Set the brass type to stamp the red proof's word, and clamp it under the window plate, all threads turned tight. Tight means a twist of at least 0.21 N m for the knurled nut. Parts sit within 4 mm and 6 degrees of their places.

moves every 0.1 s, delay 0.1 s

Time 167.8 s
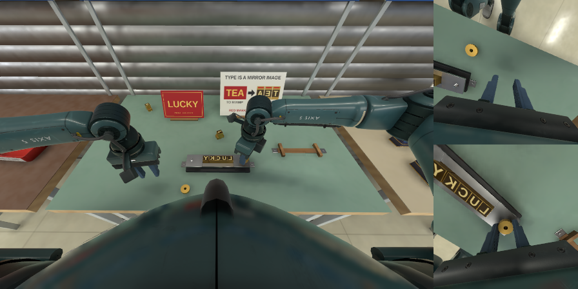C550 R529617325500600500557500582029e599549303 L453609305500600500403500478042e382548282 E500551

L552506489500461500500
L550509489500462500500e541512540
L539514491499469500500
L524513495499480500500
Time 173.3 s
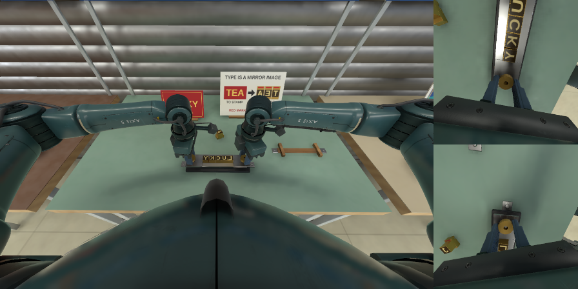C550 R529617325501600500513500401029e600554302 L478617325500600500490500400029e407556303 E500551

R500501500499556501500 L500503500500522500500
R500501500498556501500 L500502500500543500500
R500501500498555501500 L500502500500553500500e501493502
R501501500498555500500 L500502500501556499500
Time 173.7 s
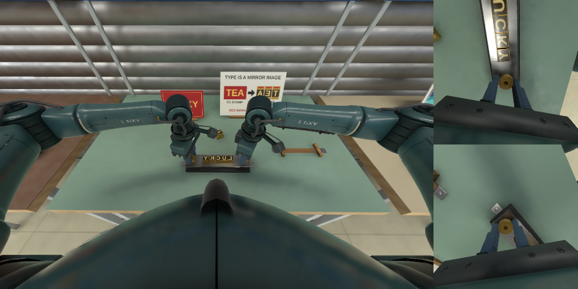C550 R529617325500600500436500423029e600557301 L478617325500600500451500413029e407555303 E500551

R501501501498555500500e500504499 L500502500501556499500
R501501501498555501500 L500502500500556500500
R501501501499556501500 L500502500500556500500
R501501501499556501500 L500502500500556500500
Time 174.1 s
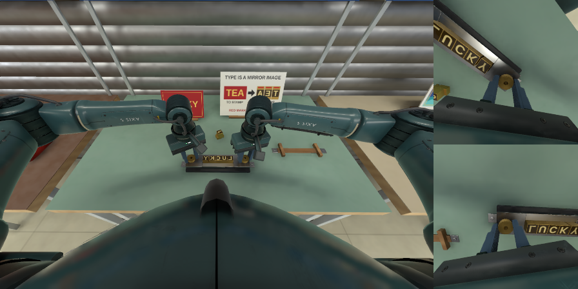C550 R529617325500600500400500492029e600560300 L478617326500600500403500475029e407553304 E500551

R501501501499555501500 L499502499501556500500
R501501501499555501500e500505498 L499502499501556499500e499492501
R501501501499555500500 L499502500500556500500
R501501501499555500500 L499502500500556500500
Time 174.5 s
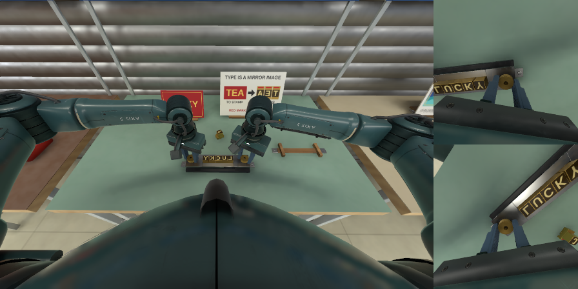C550 R529617325500600500425500567029e600562300 L478617326500600501415500553029e407550304 E500551

R501501501499555500500 L499502500500556500500
R501501501499550500510 L498502500500556500500
R501502501500525500508 L498502500500556500500
R500503500500496500500 L498502500500556500500
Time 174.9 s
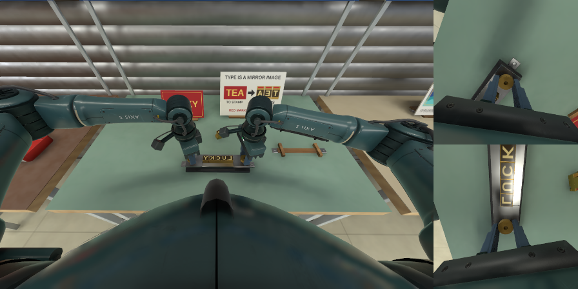C550 R529617325500600500488500599037e599565299 L478617325500600500480500598029e407549304 E500551

R499502499500470500500 L498502500500556500500
R500501500501453500500 L498502501501556500500e501493501
R500501500501446499500 L498502501501556500500
R500500500501446499500 L498502501501555500500
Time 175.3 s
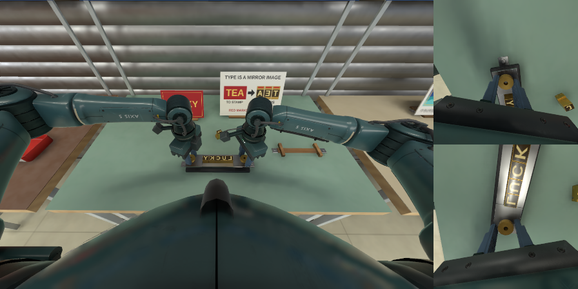C550 R529618325500600500444499583037e600563299 L478617325500600500557500582029e408547305 E500551

R499500500501446500500 L498502501501555500500
R500500500500445500500e500490503 L499502501501556500500
R500500500500445500500 L499502501501556500500
R499500501501446500500 L499501501501556499500
